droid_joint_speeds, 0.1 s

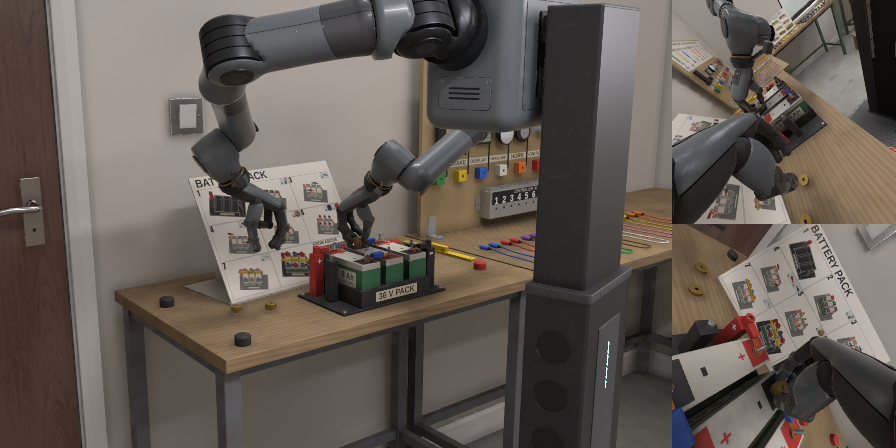R joints 39 52 -90 116 1 -75 84, 452 -122 123, 3 -27 -96, 99 15 -1, 13, tips 14 33 123, 25 62 125, 6 63 124, -13 57 121. L joints 63 60 -87 96 121 -48 -79, 490 147 156, 0 0 -100, 27 96 0, 25, tips 16 -26 124, 25 -68 124, 6 -67 124, -13 -40 67. Torso joints 836. Base. Camera -563 1270 538, 60 -77 -22, -79 -61 0

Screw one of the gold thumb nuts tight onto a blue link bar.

[-0.17, -0.46, 0.33, -0.25, 0.27, -0.87, 0.56, 1.00, 0.000, 0.000, 0.000, 0.000, 0.000, 0.000, 0.000, 0.000, 0.000, 0.000, 0.000, 0.000, 0.00, 0.00, 0.00, 0.01, -0.01, 0.01, 0.01, 0.74, 0.000, 0.000, 0.000, 0.000, 0.000, 0.000, 0.000, 0.000, 0.000, 0.000, 0.000, 0.000, 0.000, 0.000, 0.000, 0.00]
